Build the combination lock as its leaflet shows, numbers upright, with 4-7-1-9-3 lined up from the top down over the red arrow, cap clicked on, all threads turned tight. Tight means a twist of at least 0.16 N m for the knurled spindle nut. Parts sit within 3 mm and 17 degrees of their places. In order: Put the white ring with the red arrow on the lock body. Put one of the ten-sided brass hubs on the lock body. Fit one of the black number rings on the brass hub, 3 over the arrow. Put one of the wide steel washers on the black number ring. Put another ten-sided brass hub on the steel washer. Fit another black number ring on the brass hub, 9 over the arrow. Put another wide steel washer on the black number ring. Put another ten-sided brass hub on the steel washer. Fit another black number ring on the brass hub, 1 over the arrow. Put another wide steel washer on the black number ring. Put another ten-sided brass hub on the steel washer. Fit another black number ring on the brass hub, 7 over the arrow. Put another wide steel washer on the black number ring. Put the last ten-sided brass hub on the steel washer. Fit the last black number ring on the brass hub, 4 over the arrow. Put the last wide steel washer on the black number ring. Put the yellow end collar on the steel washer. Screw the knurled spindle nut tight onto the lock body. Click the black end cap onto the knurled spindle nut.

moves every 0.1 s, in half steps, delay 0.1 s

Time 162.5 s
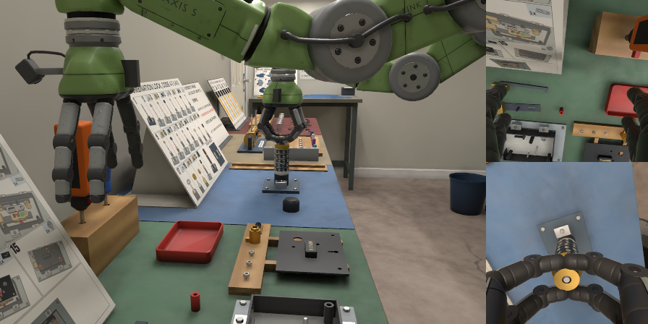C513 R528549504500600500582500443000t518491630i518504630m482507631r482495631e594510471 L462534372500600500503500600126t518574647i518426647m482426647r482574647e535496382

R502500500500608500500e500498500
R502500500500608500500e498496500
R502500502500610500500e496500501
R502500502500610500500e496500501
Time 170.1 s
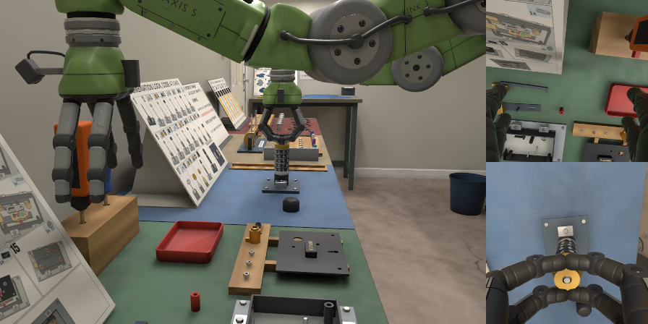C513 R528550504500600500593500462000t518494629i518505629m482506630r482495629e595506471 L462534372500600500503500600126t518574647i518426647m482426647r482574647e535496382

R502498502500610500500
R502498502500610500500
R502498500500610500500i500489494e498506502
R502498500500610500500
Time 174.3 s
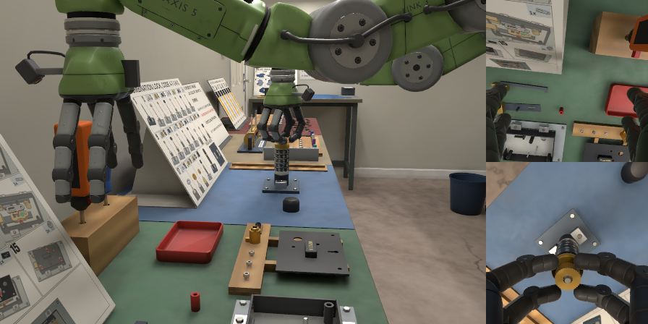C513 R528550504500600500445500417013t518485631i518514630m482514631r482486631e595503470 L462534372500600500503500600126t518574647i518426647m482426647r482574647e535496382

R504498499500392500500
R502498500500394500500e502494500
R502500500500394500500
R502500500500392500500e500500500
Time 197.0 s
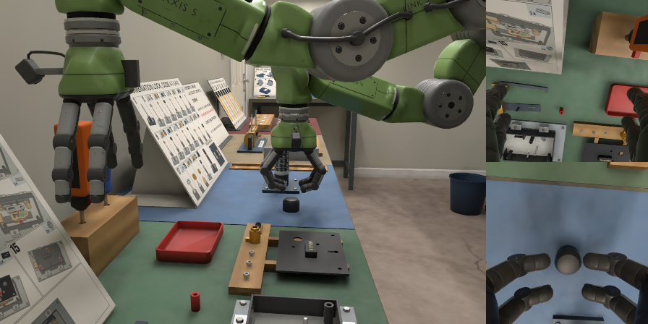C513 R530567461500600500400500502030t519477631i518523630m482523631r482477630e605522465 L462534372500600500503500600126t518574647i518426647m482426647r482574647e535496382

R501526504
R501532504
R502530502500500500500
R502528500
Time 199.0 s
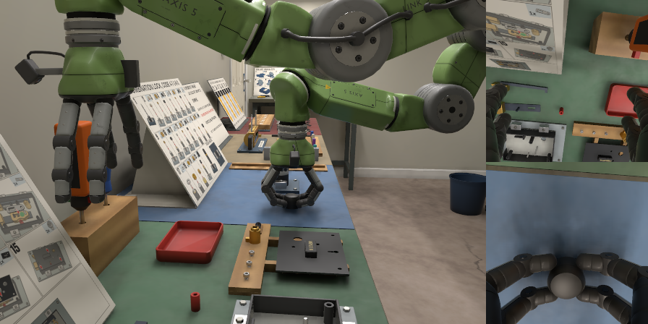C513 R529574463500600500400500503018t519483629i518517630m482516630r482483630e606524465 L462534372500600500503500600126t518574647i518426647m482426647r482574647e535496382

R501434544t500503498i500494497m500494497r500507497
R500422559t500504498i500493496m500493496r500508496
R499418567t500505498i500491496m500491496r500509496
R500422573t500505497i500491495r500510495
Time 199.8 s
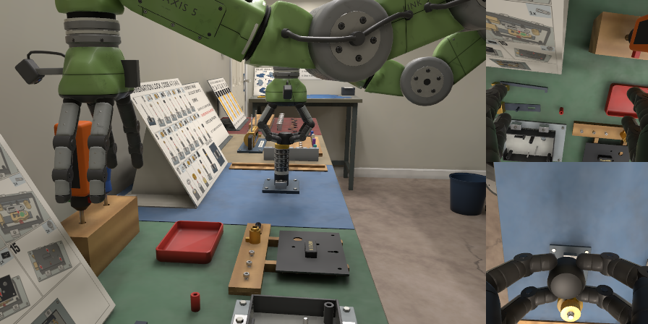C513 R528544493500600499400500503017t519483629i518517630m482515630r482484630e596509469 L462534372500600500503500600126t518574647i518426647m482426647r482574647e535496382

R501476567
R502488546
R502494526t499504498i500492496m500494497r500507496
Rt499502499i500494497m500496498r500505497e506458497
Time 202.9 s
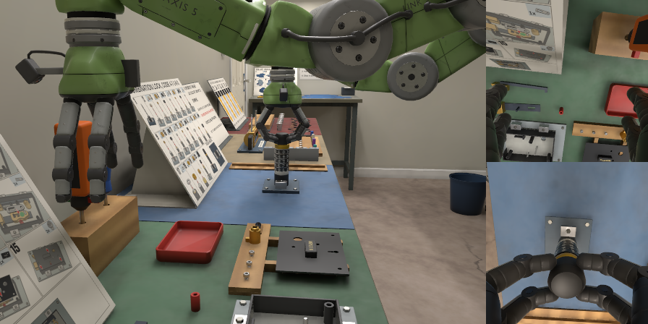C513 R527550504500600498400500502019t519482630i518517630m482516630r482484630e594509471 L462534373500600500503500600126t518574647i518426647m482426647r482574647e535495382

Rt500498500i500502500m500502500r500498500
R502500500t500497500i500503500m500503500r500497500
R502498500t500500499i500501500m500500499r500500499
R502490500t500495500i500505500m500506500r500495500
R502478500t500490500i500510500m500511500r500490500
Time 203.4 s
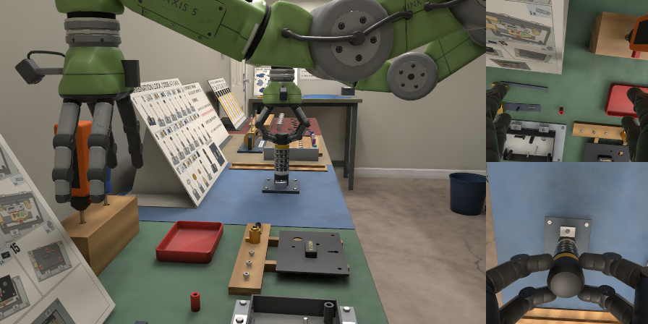C513 R527549504500600498400500502023t519480630i518520630m482518630r482481630e593509472 L462534372500600500503500600126t518574647i518426647m482426647r482574647e535495382

R501458496t500489502i500511500m500512501r500488501
R498444490
R489442471t500497501m500505500
R480448453
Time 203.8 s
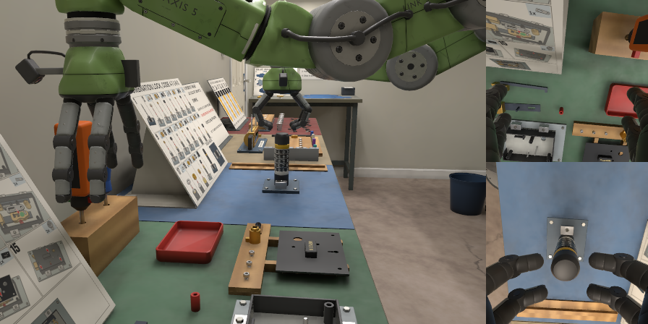C513 R526538501500600498400500503045t519469631i518530630m482529630r482470631e592502472 L462534372500600500503500600126t518574647i518426647m482426647r482574647e535495382

R476460439t500500499
R473472434
R473482434
R476488441
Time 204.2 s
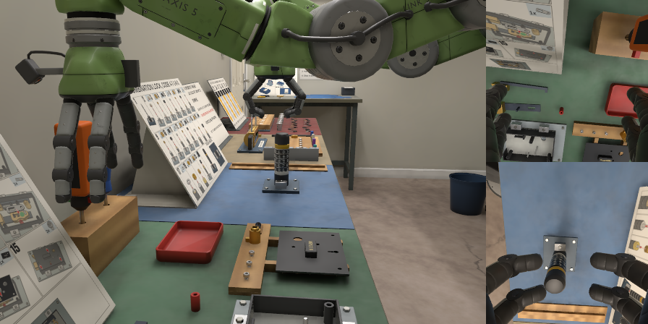C513 R520532487500600499400501502045t519469630i518530630m482531630r482470631e590497469 L462534372500600500503500600126t518574647i518426647m482426647r482574647e535495382

R483492456
R489494471
R495498485
R501500496
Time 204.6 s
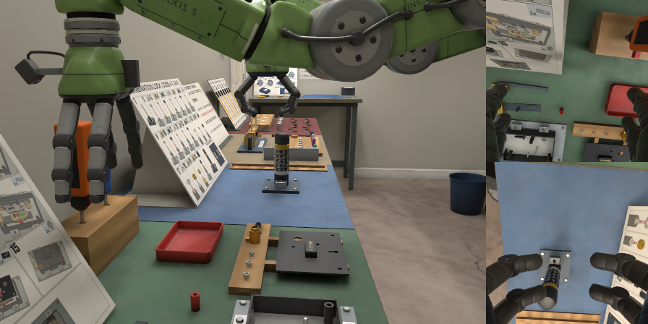C513 R517531480500600498400500503045t519469630i518530630m482531630r482470631e588496468 L462534372500600500503500600126t518574647i518426647m482426647r482574647e535495382

hold
hold
hold
hold
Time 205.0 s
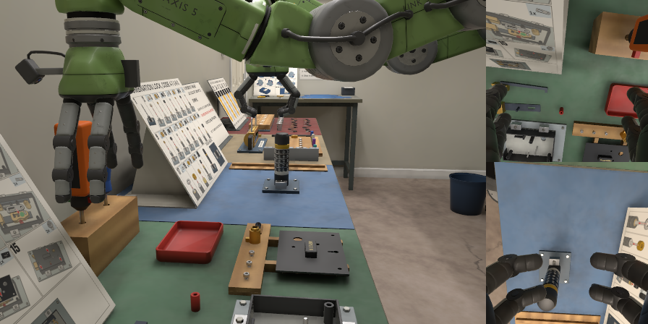C513 R517531480500600498400500502045t519469630i518530630m482531630r482470631e588496468 L462534372500600500503500600126t518574647i518426647m482426647r482574647e535495382

hold
hold
hold
hold
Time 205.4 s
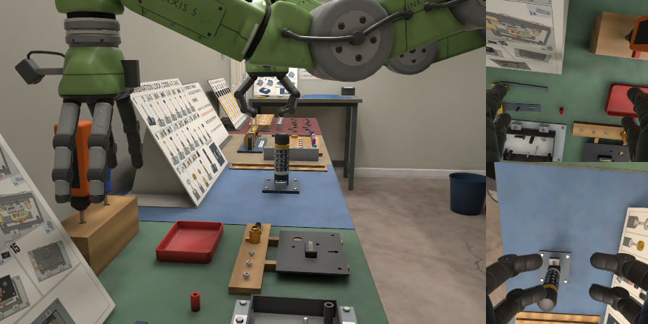C513 R517531480500600498400500502045t519469630i518530630m482531630r482470631e588496468 L462534372500600500503500600126t518574647i518426647m482426647r482574647e535495382

hold
hold
hold
hold
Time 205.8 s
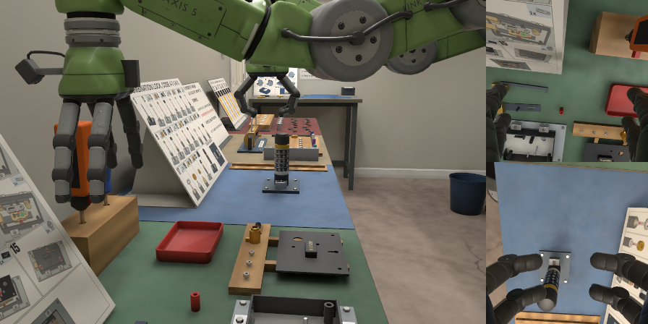C513 R517531480500600498400500502045t519469630i518530630m482531630r482470631e588496468 L462534372500600500503500600126t518574647i518426647m482426647r482574647e535495382

done
